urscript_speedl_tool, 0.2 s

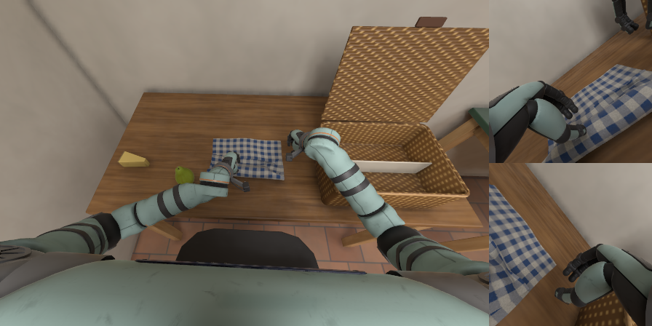R 173 547 394, -1 100 9, -12 -9 99, 20, tips 12 23 104, 18 56 105, 3 56 105. L -28 576 335, 21 95 25, -3 26 -96, 21, tips 13 -23 105, 18 -56 105, 3 -56 105. Base. Camera 651, 0 86 52, 100 0 0

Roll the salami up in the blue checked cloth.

speedl(in_tool([-0.188, 0.005, -0.059, -0.25, -0.01, -0.21]), a=5) # right
rq_move(191) # right
set_thumb([0.000, 0.000, 0.000]) # right
set_index([0.000, 0.000, 0.000]) # right
set_middle([0.000, 0.000, 0.000]) # right
speedl(in_tool([0.157, 0.137, 0.002, 0.61, 0.40, -0.22]), a=5) # left
rq_move(190) # left
set_thumb([0.000, 0.000, 0.000]) # left
set_index([0.000, 0.000, 0.000]) # left
set_middle([0.000, 0.000, 0.000]) # left
set_base([0.000, 0.000, 0.00])
